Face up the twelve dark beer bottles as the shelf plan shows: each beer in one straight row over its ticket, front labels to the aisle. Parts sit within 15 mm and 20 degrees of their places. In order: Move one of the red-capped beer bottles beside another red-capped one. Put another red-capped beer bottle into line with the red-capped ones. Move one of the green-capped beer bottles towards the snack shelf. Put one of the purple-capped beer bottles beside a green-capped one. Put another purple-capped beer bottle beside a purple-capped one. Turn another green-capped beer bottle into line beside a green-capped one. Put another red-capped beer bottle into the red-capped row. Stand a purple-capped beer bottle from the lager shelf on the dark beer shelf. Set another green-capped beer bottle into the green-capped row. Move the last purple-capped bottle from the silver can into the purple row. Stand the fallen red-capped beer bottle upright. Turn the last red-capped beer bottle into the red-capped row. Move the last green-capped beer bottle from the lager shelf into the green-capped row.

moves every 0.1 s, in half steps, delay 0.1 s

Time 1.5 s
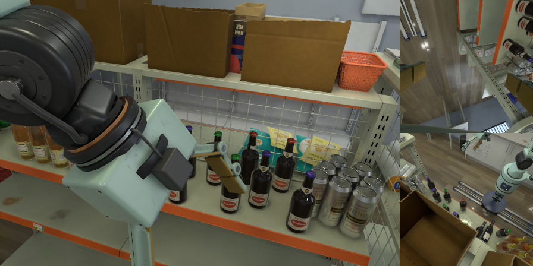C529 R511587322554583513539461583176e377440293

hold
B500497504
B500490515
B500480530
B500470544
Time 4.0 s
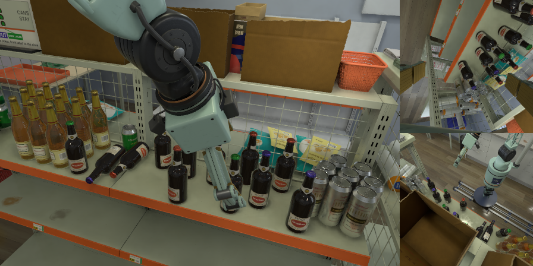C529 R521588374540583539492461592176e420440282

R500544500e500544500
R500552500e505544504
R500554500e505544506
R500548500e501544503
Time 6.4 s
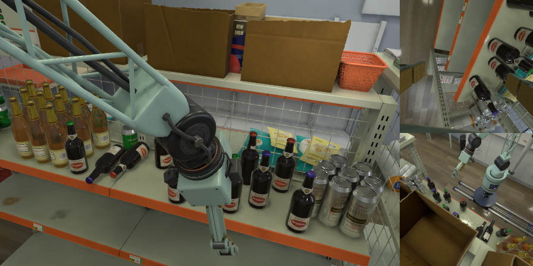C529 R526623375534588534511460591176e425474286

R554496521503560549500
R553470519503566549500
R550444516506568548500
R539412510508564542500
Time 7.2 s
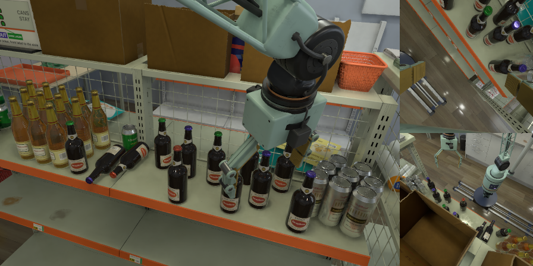C529 R542597379502596528590486540176e445478296

R495380488507534519500
R492394485505528516500
R490414486505520512500
R490436491503514509500
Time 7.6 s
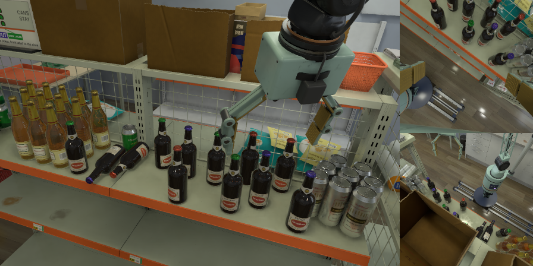C529 R541574377498595532599496517176e441477292

R492452493502510507500
R497476497
hold
hold
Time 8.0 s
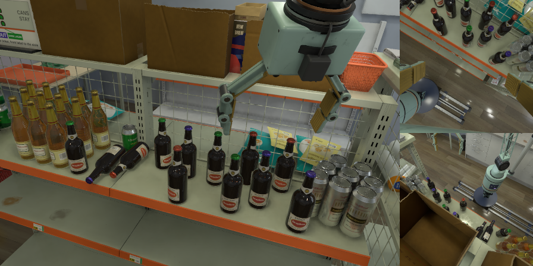C529 R539565375497594534599500511176e439476290

hold
R487500507500500500460
R472500516500500500460
R454500527500504500460
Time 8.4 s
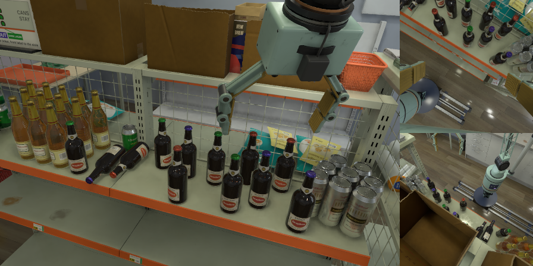C529 R538566376496594534599500511175e439476290

R441500534500508500460
R423498545498512499460
R410500554498518499460
R404498558497522501460
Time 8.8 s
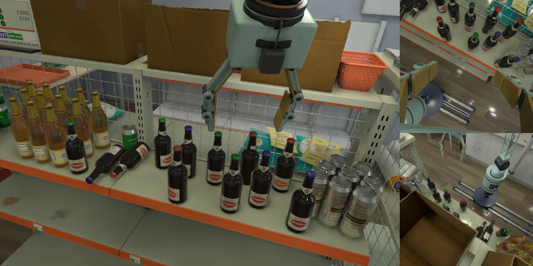C529 R522566386500595532600499502121e429475287

R403498556499526502460
R405498556499528502460
R403500556499528502460
R407500557499526504474
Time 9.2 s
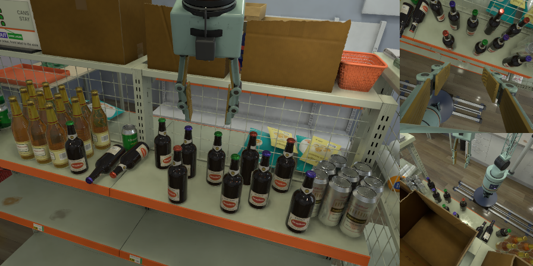C529 R505566396506595530599499484071e422474285

R407500555499526504500
R407500555501526504500
R405500556500528506500
R405502556500528506500
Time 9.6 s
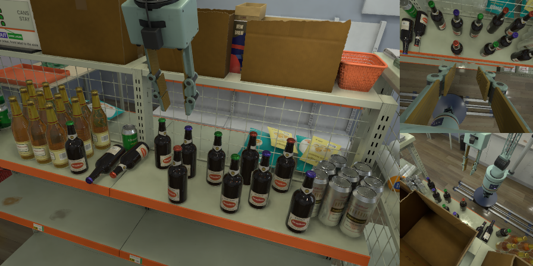C529 R486565408512596526593498465052e419474284

R404502560498528506500
R404502558498526506500
R407500557500526506500
R417502550500524506500
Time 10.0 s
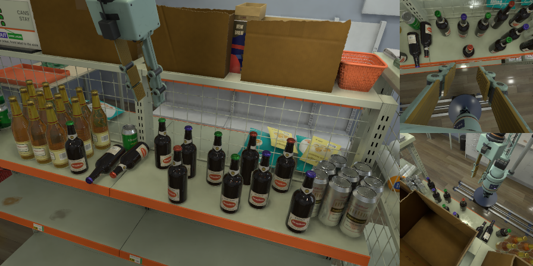C529 R465565422516596521583498444052e418475291

R428500542500520506500
R447502534500514506500
R463502524500510506500
R479502512
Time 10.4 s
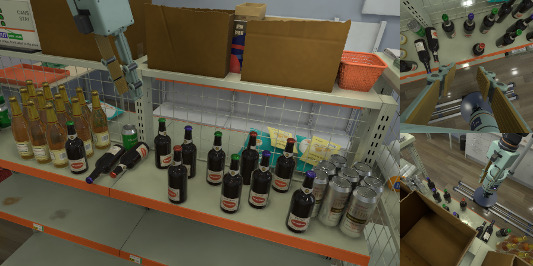C529 R454566428517597518576499435052e418475296

hold
R501500498501500503500
hold
hold
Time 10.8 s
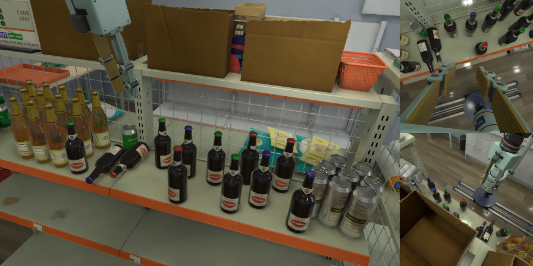C529 R452566429516597518574500433052e418475298

R511518504
R524538510
R539560514500498500500
R552568516501494498500
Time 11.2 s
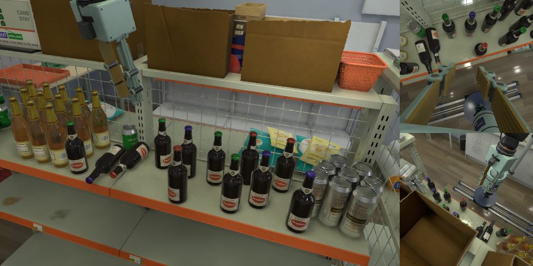C529 R455571431516597518575500433052e419476299

R567574521503490497500
R580576527506488495500
R584578526506486495500
R584580526508484494500
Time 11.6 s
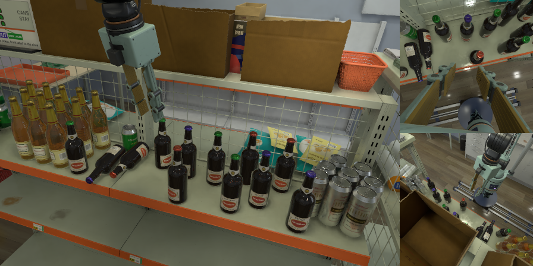C529 R472588435515597521580500440052e424477309

R574582523508484494500
R563578520506486494500
R546564514506490495500
R532544510506494495500
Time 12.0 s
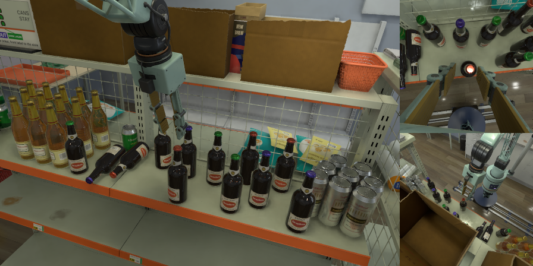C529 R484603439514596525585501448052e430479315

R518520503
R506506502501498496500
hold
R500498500
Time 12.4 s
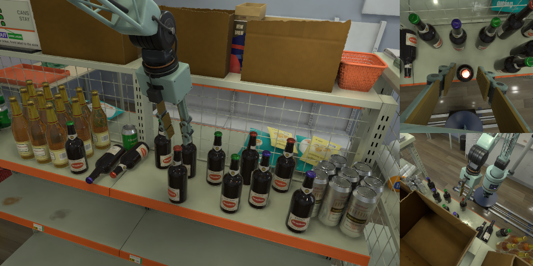C529 R487606440515595527587500450052e432480317

R502504501
R499520502
R499540502
R499554502
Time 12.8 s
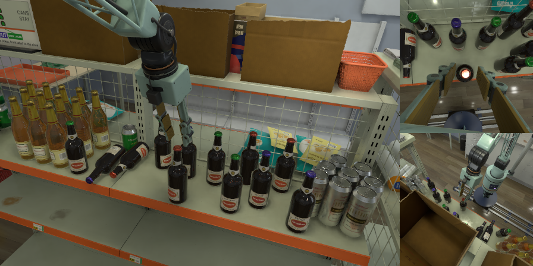C529 R487611440516595526587500450052e432481319

R500554500
R499544497
R500530500502500501460
R500518500502500501460
